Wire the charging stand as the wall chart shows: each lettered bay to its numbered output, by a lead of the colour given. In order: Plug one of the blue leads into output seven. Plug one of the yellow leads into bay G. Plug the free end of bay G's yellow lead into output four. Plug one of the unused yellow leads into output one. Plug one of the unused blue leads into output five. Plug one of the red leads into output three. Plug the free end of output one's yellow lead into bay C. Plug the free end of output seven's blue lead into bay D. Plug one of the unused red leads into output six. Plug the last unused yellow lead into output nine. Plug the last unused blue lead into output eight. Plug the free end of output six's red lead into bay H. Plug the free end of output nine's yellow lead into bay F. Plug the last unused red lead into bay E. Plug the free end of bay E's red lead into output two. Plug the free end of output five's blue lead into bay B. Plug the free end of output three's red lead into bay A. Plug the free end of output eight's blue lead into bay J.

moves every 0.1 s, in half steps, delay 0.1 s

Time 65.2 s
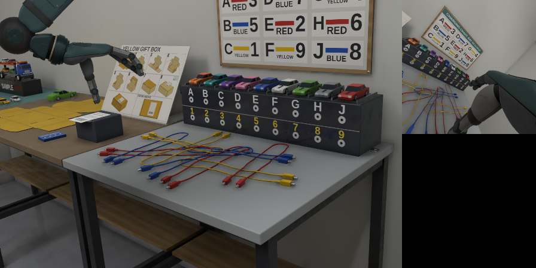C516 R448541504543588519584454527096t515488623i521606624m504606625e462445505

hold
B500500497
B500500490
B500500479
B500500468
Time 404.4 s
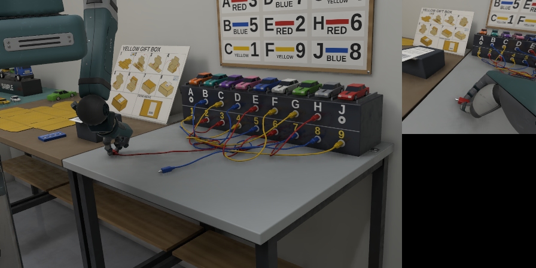C516 R428598557462581545575499566000t515537624i516559626m506544566e436475549

R503514492533524526500
hold
hold
hold
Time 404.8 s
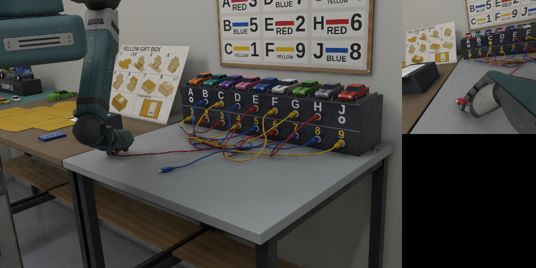C516 R428598557459565564584499555000t516536624i516558626m506544564e436489548

R500488500t500513496i503485495m500500501
R502470501499502502500t501522491i504477490
R509450511t502523490i504476489m500501500
R516444519500504500500t502516494i502483493m500501498
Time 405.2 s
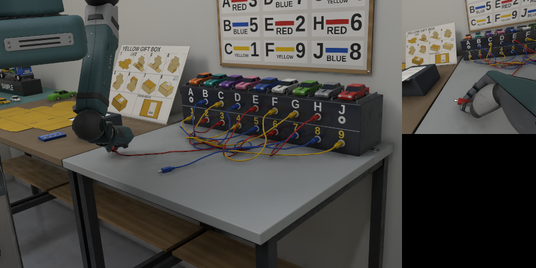C516 R429594557459565563584500554000t515536624i518557626m506544565e436486548

R514462515t502512496i500486495
R505484506t503512496
hold
Ri502486495
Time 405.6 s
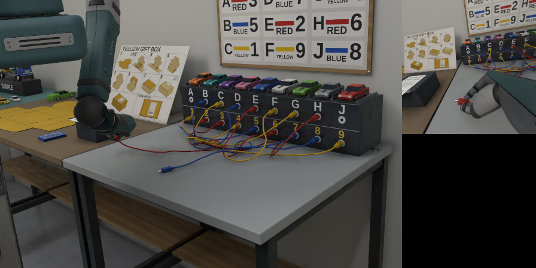C516 R431588559460565564585500553000t514536624i516557626m506545563e438477549

hold
hold
R519486521494512515500
R536472542488526531500
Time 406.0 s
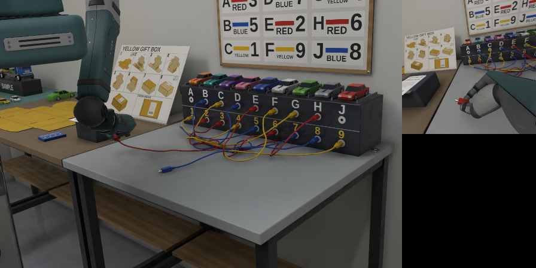C516 R431588560459565564585501553000t515536624i516557626m506545563e438477549

R546462552485532538500t503514496i503485495
R546462552485534538500t503516494i503482493
R548464553485534536500t503519493i503480492
R550466554485534536500t503522491i504478490
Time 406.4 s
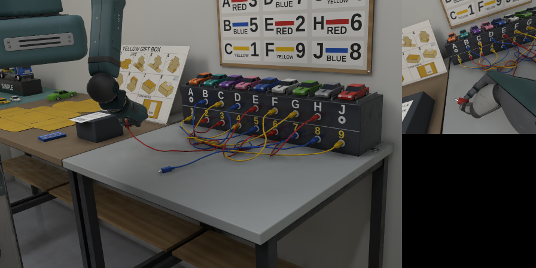C516 R440580571458560568591529531000t516536624i516557626m506545563e442460547

R551470556486536534500t503524490i505475489
R552476558484536533500t503526489i505473487
R552484558484536533500
R553488560483538532500
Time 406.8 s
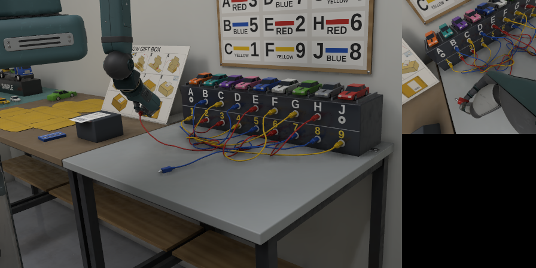C516 R450575583461557572585553504000t516536624i516557626m506545563e444445542

R553494560484538530500
R555496561485540528500
R555498561483540527500
R555500561482540526500
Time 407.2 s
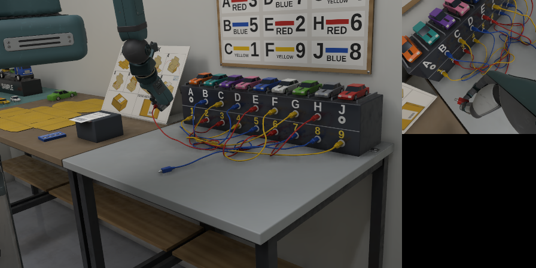C516 R459574594468557575571567479000t516536624i517557626m506545563e446440539

R554502562482542526500
R554502562483542525500
R550506557485536518500
R548508551487530515500
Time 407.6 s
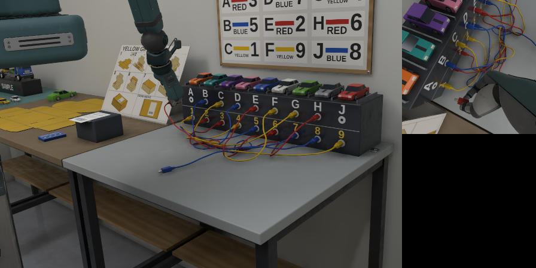C516 R470574607480562576548574452000t516536624i517557626m506545563e448444540

R540512540491520509500
R530512531
R517508517
hold
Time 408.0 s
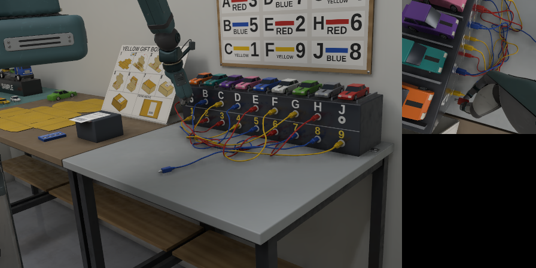C516 R479576617487566574534573441000t515536624i517557626m506545563e451453542

hold
hold
hold
Rt505526489
R502500501
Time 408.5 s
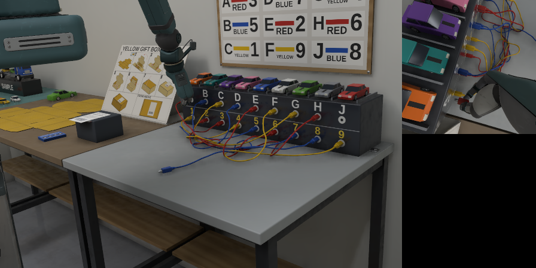C516 R479577617487566574535573442000t515536624i517557626m506545563e451453542

R507502507501500498500
R511502512
R510502510501500498500
R509500509500502500500
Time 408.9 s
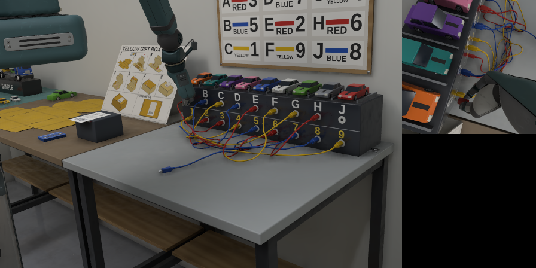C516 R481577619487565575535574442000t516536624i517557626m506545563e452455542

R508498510495508504500
R506496509491510506500
R504498508
hold
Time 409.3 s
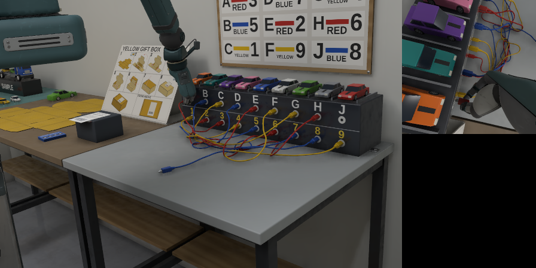C516 R482577620488567573531572439000t515536624i517557626m506545563e452457542

hold
R500500503
R500504500503500500500t506520492i503479491m500500499
R500506500513500495500t506515495i502483494
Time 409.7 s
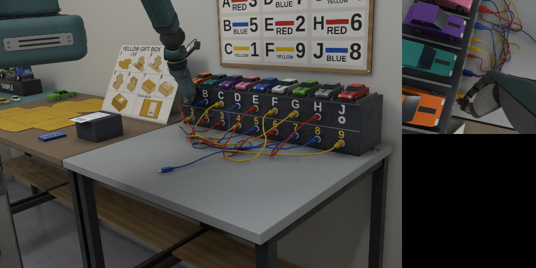C516 R482577620488568573530572438000t515536624i517557626m506545563e452457543

R500506497524500490500t505513496i502487495
R500506497531502487500t505511497i502489497
R501506498534502487500t505509498i501491497
R500506500534502487500t504508498i501492498
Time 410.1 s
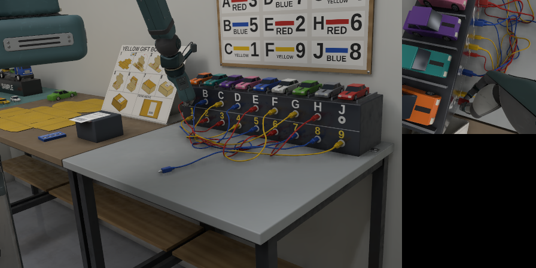C516 R482577620492557582535578448001t515536624i516557626m506545562e452455542

R500506500531502487500t503507498m500500501
R500504500521500491500t502506498i501492497m500500502
Ri501492497m500499503
Rt502505499i501493498
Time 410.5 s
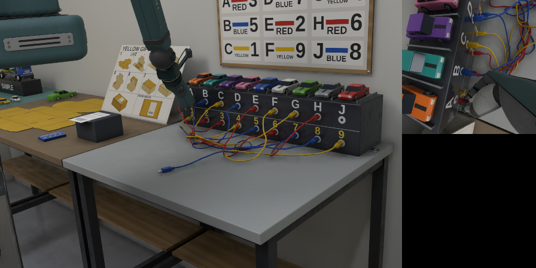C516 R482578620496540592541584465001t516535624i516558626m506545564e452457542

Rm500499502
Rt501508497i501490497m500500502
Rt502519493i503480492
R503498502499500502500t504530487i506469485
R503494502489500505500t505534483i508465481m500500498
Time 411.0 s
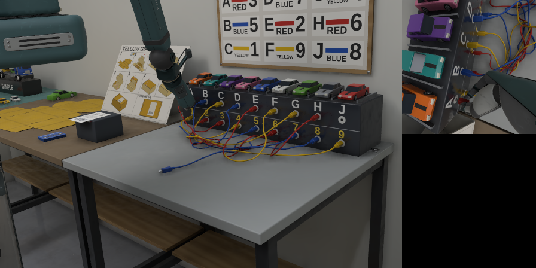C516 R482578620497539592542584466000t516536624i516558626m506544567e452457542

R504490505481498506500
R505490506475496507500m500500497
R507490507474496509500m500501498
R509490511476502513500m500501498
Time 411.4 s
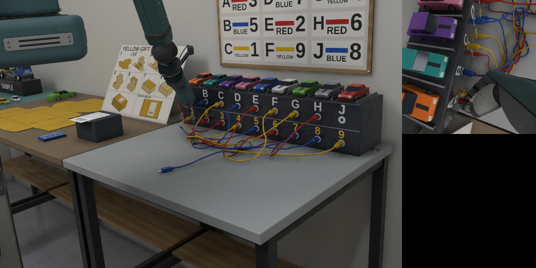C516 R482577620494549587539581457000t516537624i516557626m507544565e452455542

R508490516481510513500
R510494517485514511500
R510494517489512509500
R512496518490510508500
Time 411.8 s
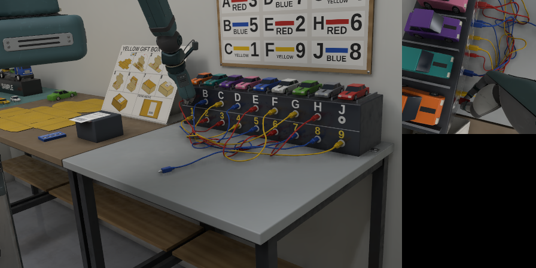C516 R482576621493560579530577444000t515538624i516558626m507545563e452456542

R511496520494506505500
hold
R506496512500502500500t509530485i508463480
hold
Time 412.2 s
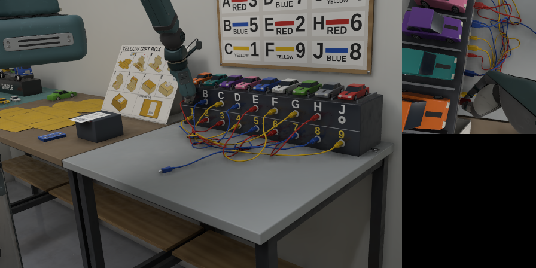C516 R483576622494564576524575438000t512540623i516559627m507545563e452458543

hold
R500500503t510528486i508464481
R497502498t509526488i507466483
R497502498500500500500t509525489i507467484
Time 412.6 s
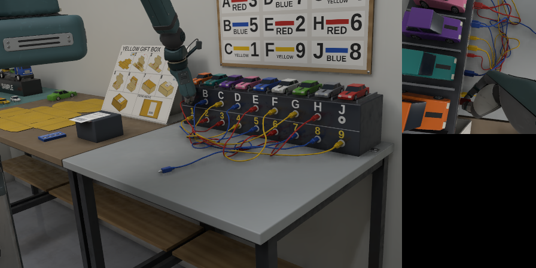C516 R483576622495564576524575438000t513539623i516559627m507545563e452458543

Rt508525489i506468485
Rt508525489i506469485
Rt508525489
Ri506470485
Rt507524490i505471486
Rt506519493i504477491
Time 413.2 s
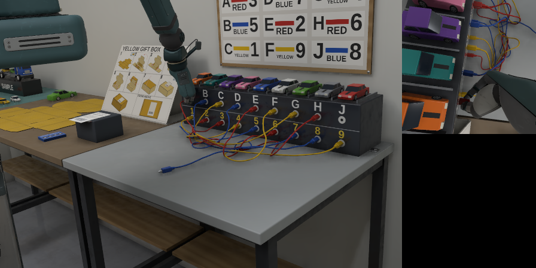C516 R483576622495564576524575439000t514538624i516558626m507545563e452457543

R502500501t502507498i501492498
R502500504t500499500i500501500
Rt500497500i500503500
R501500498t501495500i500504500
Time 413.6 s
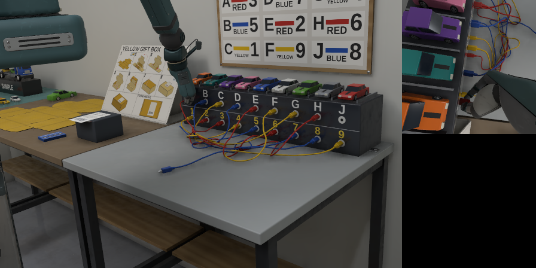C516 R483576622495564576524575438001t513537624i515560627m507545563e452457543

R499488480500502500500t502487500i500511498m500498503
R498478454t502490500m500499504
R490478427490500503500t501494500i500506499m500499507
R482488407480498508500i500501500m500499507
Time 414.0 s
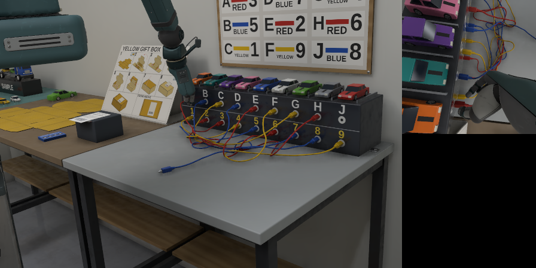C516 R483574616495565576523575438016t515526624i515570625m507544566e452453541

R478496396470496511500i500498500m500500506
R475502392465494515500m500500502
R478502389463494518500m500500502
R482502387462496520500m500500502
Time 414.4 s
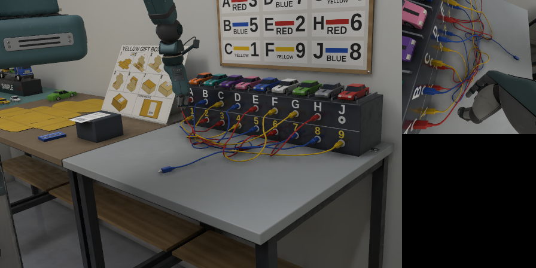C516 R478573594487578562520563425016t515525624i516569625m507543572e453443537

R487502386463498521500
R492500387463500521500
R494500386464502524500
R497500386466504525500
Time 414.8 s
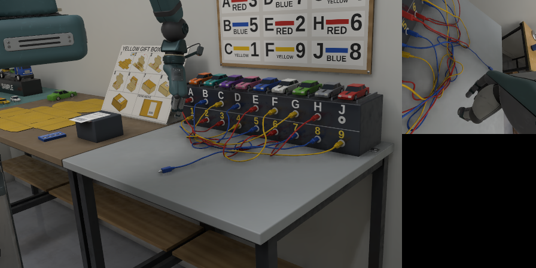C516 R475574573477587543514547413015t515525624i516569625m507543574e457439534

R498502384467506526500
R497502386469508527500
R497508386469510530500
R496518387471512531500
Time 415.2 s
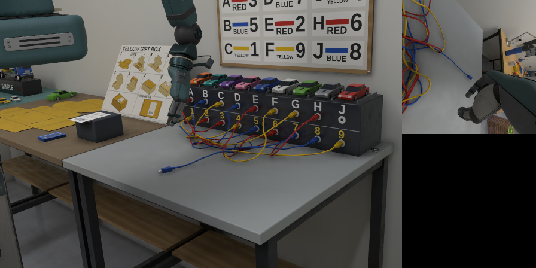C516 R475574546461589523502526403015t515525624i516569625m507543574e465440529

R495536392473514532500
R494552398474514533500
R492564411479514529500
R493564427486512524500
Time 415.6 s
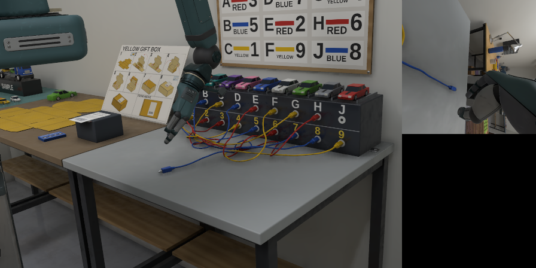C516 R473582523443581512488507401015t515525624i516569625m507543574e477450523

R494542457492508514500
R496518485
hold
R499500502498500499500
